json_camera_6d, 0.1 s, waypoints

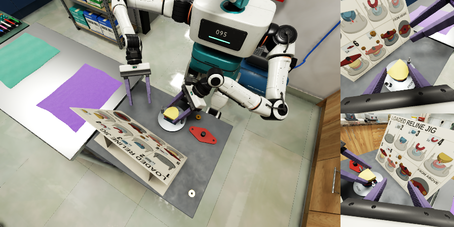R -137 -54 714, 11 97 20, -99 12 -6, 74. L 12 0 740, -61 53 59, -32 -85 43, 74. Base. Camera 736, 0 -45 -89
{"right": {"position": [-0.137, -0.054, 0.714], "rotation": [0.079, 0.190, -0.979, -0.991, 0.119, -0.057], "gripper": 0.074}, "left": {"position": [0.012, 0.000, 0.740], "rotation": [-0.721, -0.074, -0.689, -0.321, -0.845, 0.427], "gripper": 0.074}, "base": [0.000, 0.000, 0.000]}

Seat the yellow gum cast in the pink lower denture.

{"right": {"position": [-0.137, -0.054, 0.714], "rotation": [0.079, 0.190, -0.979, -0.991, 0.120, -0.057], "gripper": 0.074}, "left": {"position": [0.012, 0.002, 0.743], "rotation": [-0.721, -0.074, -0.689, -0.322, -0.845, 0.426], "gripper": 0.064}, "base": [0.000, 0.000, 0.000]}
